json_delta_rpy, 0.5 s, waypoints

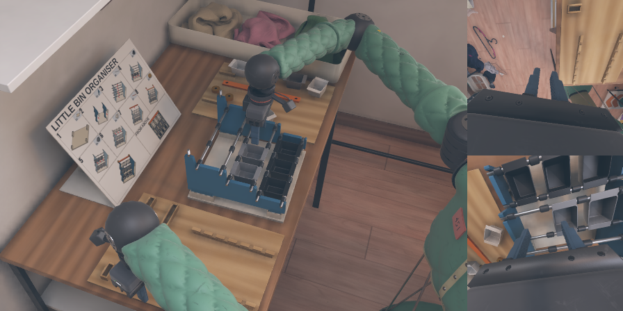R 597 -391 144, 1 0 -100, 33 94 1, 62. L 841 133 226, 0 0 -100, -62 -79 -1, 22. Camera 678 604 1105, -1 -69 -73, -100 2 0

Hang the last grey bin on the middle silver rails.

{"right": {"position": {"x": -73.0, "y": -181.9, "z": -4.4}, "rotation": {"roll": -0.3, "pitch": 0.1, "yaw": 0.8}, "grip": 0.62}, "left": {"position": {"x": -0.2, "y": 0.5, "z": 0.2}}}
